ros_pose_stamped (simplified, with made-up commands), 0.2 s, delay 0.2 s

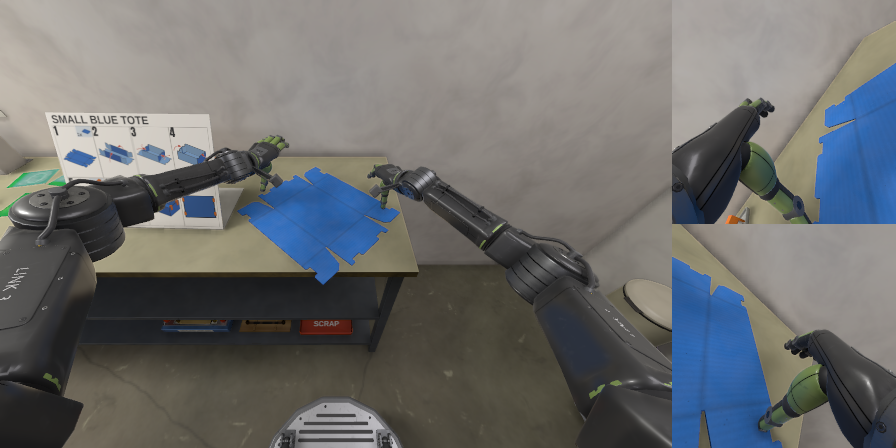R 723 -135 39, 36 11 -93, 88 28 38, 96, tips 15 -12 123, 21 106 124, 4 106 125, -13 107 122, -28 104 102. L 771 198 91, 53 3 -85, -79 39 -48, 96, tips 15 37 107, 21 -130 107, 4 -130 108, -13 -131 104, -30 -124 85. Base. Head 0 46. Camera 105 1 519, 69 0 -72, 0 -100 0
right_pose: {position: {x: 0.7232, y: -0.1348, z: 0.0387}, orientation: {x: 0.581, y: 0.790, z: 0.155, w: 0.116}}
right_gripper: {position: 0.0960}
right_thumb: {thumb_x: 0.0150, thumb_y: -0.0120, thumb_z: 0.1231}
right_index: {index_x: 0.0211, index_y: 0.1057, index_z: 0.1242}
right_middle: {middle_x: 0.0040, middle_y: 0.1064, middle_z: 0.1253}
right_ring: {ring_x: -0.0125, ring_y: 0.1067, ring_z: 0.1216}
right_little: {little_x: -0.0282, little_y: 0.1044, little_z: 0.1022}
left_pose: {position: {x: 0.7708, y: 0.1979, z: 0.0914}, orientation: {x: -0.536, y: 0.798, z: -0.141, w: 0.238}}
left_gripper: {position: 0.0960}
left_thumb: {thumb_x: 0.0155, thumb_y: 0.0366, thumb_z: 0.1065}
left_index: {index_x: 0.0210, index_y: -0.1297, index_z: 0.1072}
left_middle: {middle_x: 0.0038, middle_y: -0.1305, middle_z: 0.1080}
left_ring: {ring_x: -0.0127, ring_y: -0.1308, ring_z: 0.1043}
left_little: {little_x: -0.0303, little_y: -0.1240, little_z: 0.0847}
base: {forward: 0.0000, left: 0.0000, turn_left: 0.000}
head: {pan: -0.001, tilt: 0.800}

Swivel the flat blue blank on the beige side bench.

right_pose: {position: {x: 0.7231, y: -0.1350, z: 0.0390}, orientation: {x: 0.582, y: 0.790, z: 0.156, w: 0.115}}
right_thumb: {thumb_x: 0.0149, thumb_y: -0.0120, thumb_z: 0.1231}
right_index: {index_x: 0.0211, index_y: 0.1056, index_z: 0.1242}
right_ring: {ring_x: -0.0126, ring_y: 0.1067, ring_z: 0.1216}
left_pose: {position: {x: 0.7830, y: 0.2016, z: 0.0420}, orientation: {x: -0.533, y: 0.797, z: -0.148, w: 0.242}}
left_thumb: {thumb_x: 0.0155, thumb_y: 0.0368, thumb_z: 0.1064}
left_middle: {middle_x: 0.0039, middle_y: -0.1305, middle_z: 0.1080}
left_ring: {ring_x: -0.0126, ring_y: -0.1308, ring_z: 0.1042}
left_little: {little_x: -0.0305, little_y: -0.1249, little_z: 0.0834}
